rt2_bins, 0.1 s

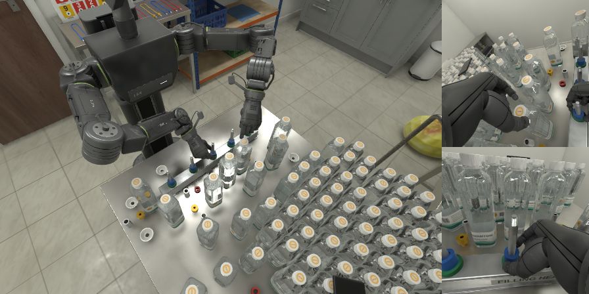R 449 56 75, 25 53 -81, 91 -42 0, 15, tips 13 19 105, 13 56 106, 5 38 52, -8 35 47, -18 35 42. L 524 122 249, -10 -10 -99, -75 67 0, 21, tips 13 -16 105, 13 -63 106, 5 -36 62, -8 -34 55, -18 -33 50. Base. Camera 831 -242 823, -43 38 -82, 64 77 3

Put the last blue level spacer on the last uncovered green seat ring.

0 128 125 145 123 128 132 189 128 125 128 128 131 128 128 128 129 128 128 129 128 128 129 128 128 128 128 128 128 188 128 128 128 128 128 128 128 128 128 128 128 128 128 128 128 128 128 128
